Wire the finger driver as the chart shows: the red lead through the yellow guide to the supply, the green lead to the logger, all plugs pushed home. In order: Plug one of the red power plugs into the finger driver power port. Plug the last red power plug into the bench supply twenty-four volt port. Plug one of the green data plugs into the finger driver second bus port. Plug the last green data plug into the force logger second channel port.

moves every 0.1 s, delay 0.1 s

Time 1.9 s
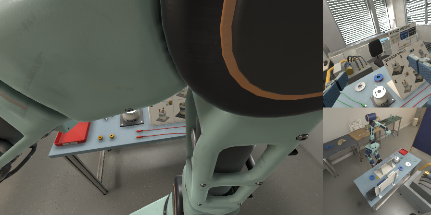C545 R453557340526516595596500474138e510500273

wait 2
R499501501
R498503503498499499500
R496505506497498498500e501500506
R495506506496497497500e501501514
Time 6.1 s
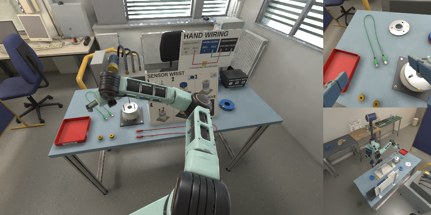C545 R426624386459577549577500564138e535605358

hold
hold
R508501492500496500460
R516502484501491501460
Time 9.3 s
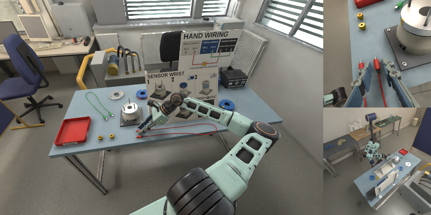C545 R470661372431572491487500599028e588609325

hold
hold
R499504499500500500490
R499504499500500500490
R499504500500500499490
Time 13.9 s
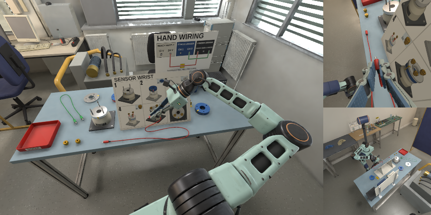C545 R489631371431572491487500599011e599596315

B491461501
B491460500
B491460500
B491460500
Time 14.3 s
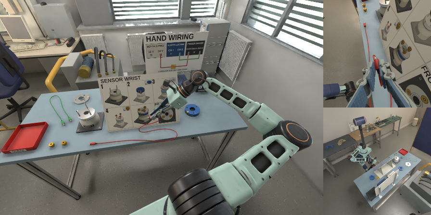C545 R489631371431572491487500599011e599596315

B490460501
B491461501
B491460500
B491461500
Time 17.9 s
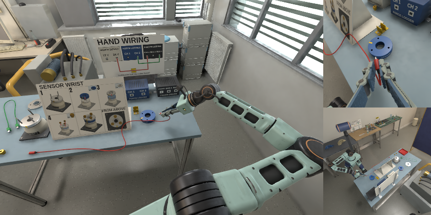C545 R505644388437572529542500591011e604596299

R509510524500519500500
R506508525500518499500
R503506526500518499500
R501505527500518500500e493486517
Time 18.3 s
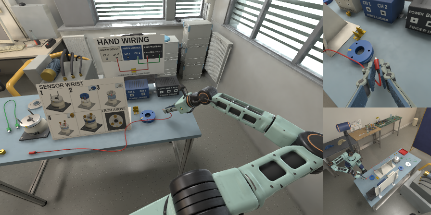C545 R508647398446572543563500578011e603590302

R498505529501519500500e490492522
R496504531501519499500e489497525
R494502531500518499500e486503529
R493501532500519500500e484508531
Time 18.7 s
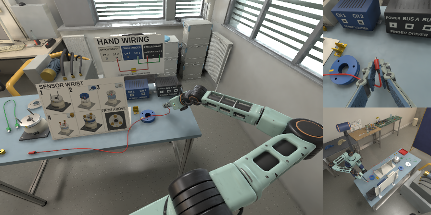C545 R506648411459572556581500558011e598588313

R493503532501519500500e482510532
R493503533501519500500
R493504532500519500500
R494504530500518499500e474512532
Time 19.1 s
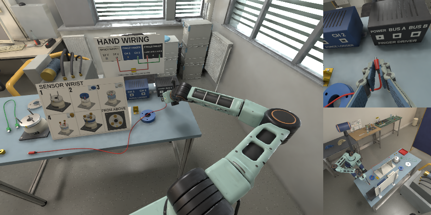C545 R503649425476572566594501534011e589591326

R495505527500516499500e475513528
R497505521500512500500
R499503512501507500500
R499501503
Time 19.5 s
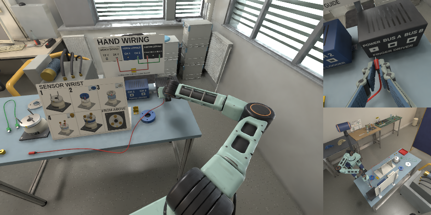C545 R501651434488571569599500517011e581595335

hold
hold
R499499505499500500500
R498499509
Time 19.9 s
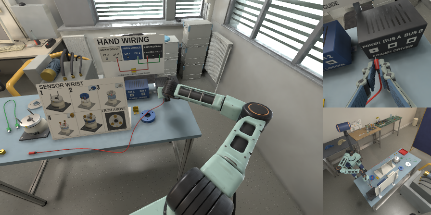C545 R501651435488571569599500516011e580595336

R498499509
R499500507
R499500505
R499500504
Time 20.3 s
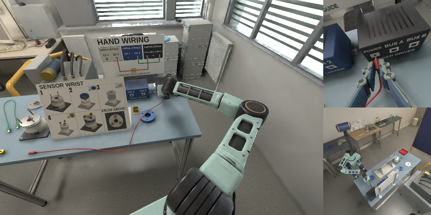C545 R500651438488572569599500516011e578595338

R499500505
R499500505
R499500506
R499499509
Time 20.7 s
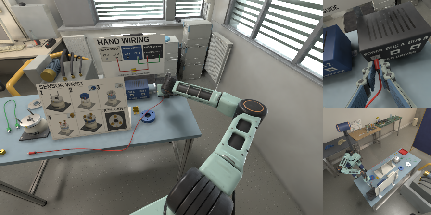C545 R500651440489572568599500516011e577594339

R498499511
R498500513
R498501512
R499502507
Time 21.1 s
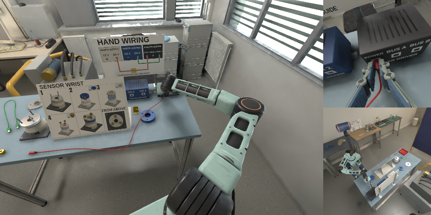C544 R500651442489573567599500516011e575594341

R499501504
R500500501
R500499498e502504498
R501499496e502504498
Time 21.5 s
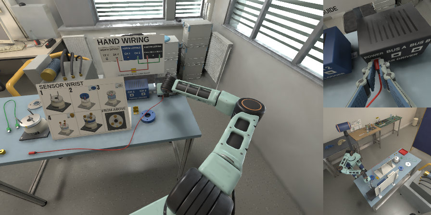C545 R500651441489572569599500516011e576595339

hold
hold
hold
R500499496499500500516
hold
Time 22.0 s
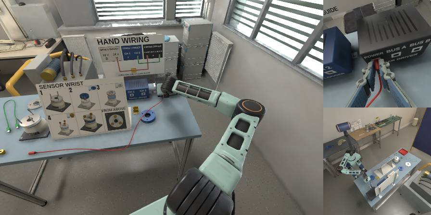C545 R500651441489572569599500516011e577595339

hold
hold
hold
hold
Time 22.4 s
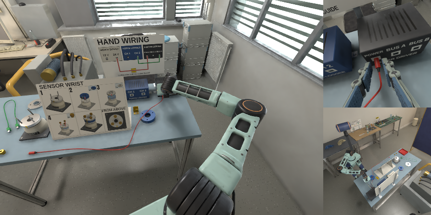C545 R500651440489572568599500516028e577595339

R501495496
R502487490501499499500
R501480484502496500500
R497478479503490501500
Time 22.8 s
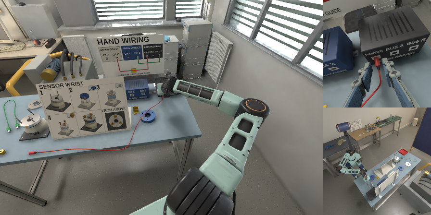C545 R500646436487571569598500519028e580592336

R494481479504486501500e521496479
R491487482505483502500e519500480
R489492486505482502500e518502480
R490495489505482503500e515502482
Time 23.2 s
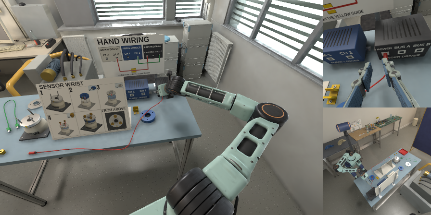C545 R497640428469566569591500541028e588590328

R489497490504481503500e513501484
R489498490504481503500
R489499490504482504500
R489499490504482504500
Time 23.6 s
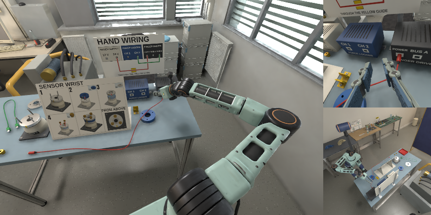C545 R492639424448560561576500565028e593590322

R490498491504482504500
R490498491504481505500
R489498490504481505500
R489498490504482505500
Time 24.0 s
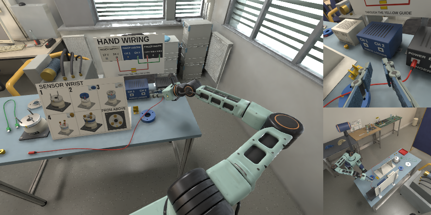C545 R487638420430553548556500583028e594598320

R489498490503482505500
R489499489503481506500
R489499489502481506500e486525509
R489498489502482506500e488507513
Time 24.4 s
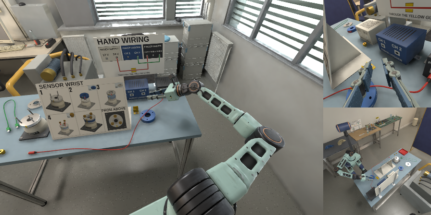C545 R483638415415545528532501595028e589614322

R489497490502481506500e486504516
R489499490502481506500e482509518
R492499492501486504500e484509514
hold
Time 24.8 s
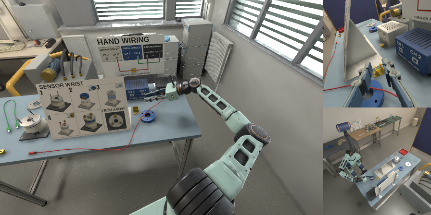C545 R479637411408538506507500600028e583617328

R499500499
R500500500500500500500
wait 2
R500499489500500499500
R501499477500499497500
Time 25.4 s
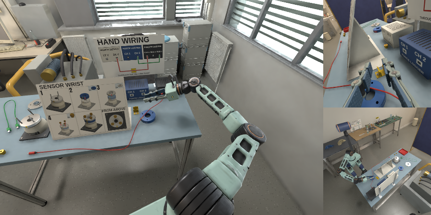C545 R478637410407538505506500600028e583617328

R502498465500499496500
R500497458500499495500
R497497451499498494500
R493497448499497493500
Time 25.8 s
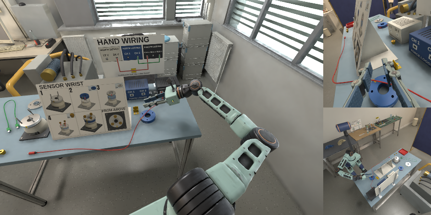C545 R478636391411545504504500600028e592613318

R485498449500497493500
R478498451500497493500
R470500456499497492500
R464501462499497492500
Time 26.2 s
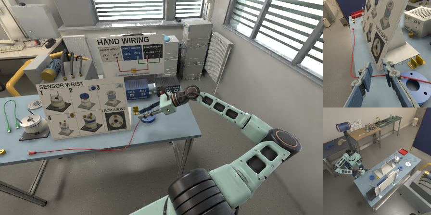C545 R471635373415553501502500600028e596601315

R458502469499497493500
R454502475500497494500
R450502480500497494500
R449502485500498494500
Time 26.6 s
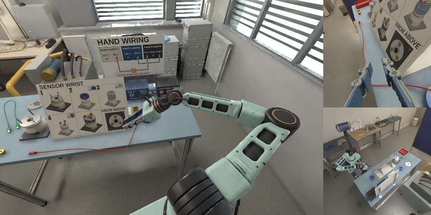C545 R452636359421562498497500600028e586584330

R449502488500499494500e450463540
R448503489501499494500
R448503490501498495500
R448502489500498495500
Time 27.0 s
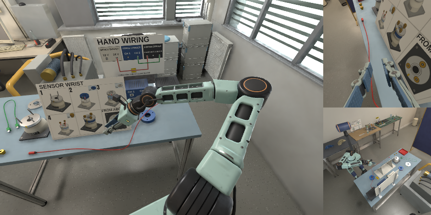C545 R429637354428569496494500600028e561568347

R448502489500499494500
R448502490501499494500
R448502490501499495500e437491513
R447503489501499495500
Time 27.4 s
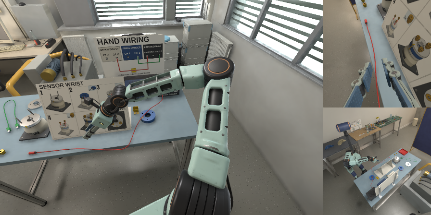C545 R407638349434575494491501600028e534561354

R448503489501498495500
R448502489501498494500
R448503489501499494500
R448504489501499495500
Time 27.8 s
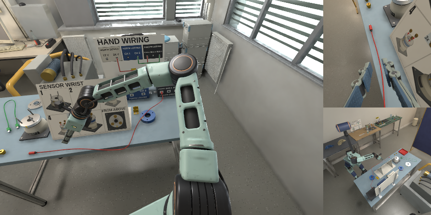C545 R384640344441581492489501599028e506561355

R449507489501499495500
R451512490501499495500
R454517491501498495500
R460521493502498495500
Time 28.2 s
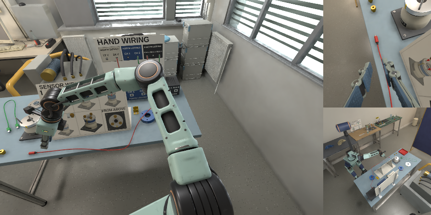C545 R362644339449585492486501599028e481568349

R469521495502499496500
R479517497501500498500
R490510500
hold
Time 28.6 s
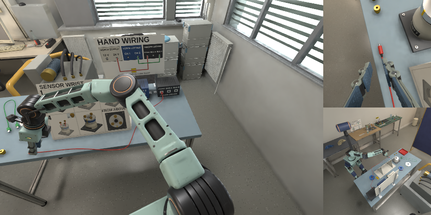C545 R350651337454588492485501599028e468574344

R500500500500500500500
hold
hold
R493503502501501500500
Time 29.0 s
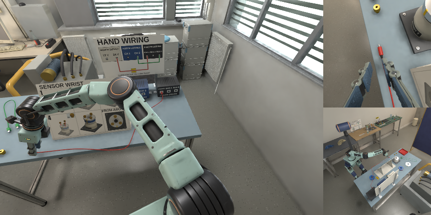C545 R350652337454588492485501599028e468574343

R486507505501502500500
R482511505500502500500
R482513504
R486514503500501501500
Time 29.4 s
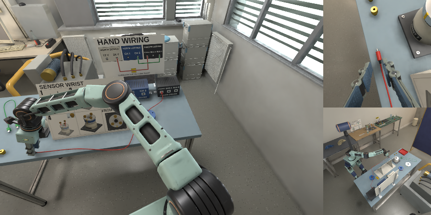C545 R344655339454589494487500599028e461579339

R490514502
R494512501501501500500
R497508500
R499504500
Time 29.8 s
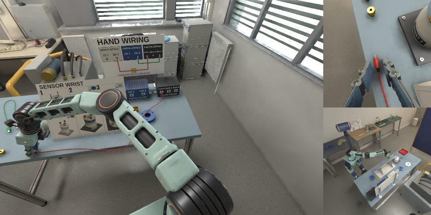C545 R340661339454589494488500599027e458583337

hold
hold
R500503500500500500472
hold
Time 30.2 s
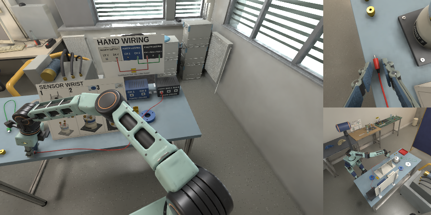C545 R339661339453588495488499599027e458583337

hold
hold
hold
hold
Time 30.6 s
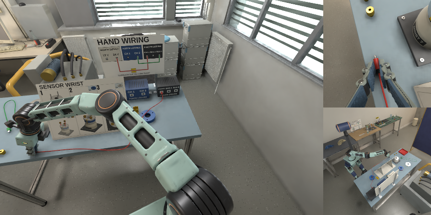C545 R339661340453588495488499599012e458583337

R500497499
R500489499
R502476500
R506464501
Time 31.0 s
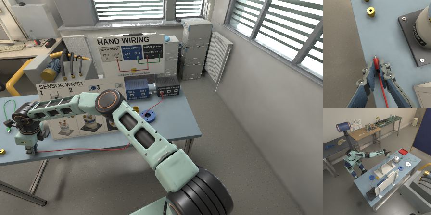C545 R340658339454588495488499599011e459580337

R515459503499500501500
R528462505499499502500
R541467508e546476525
R549474510499499502500e552478525
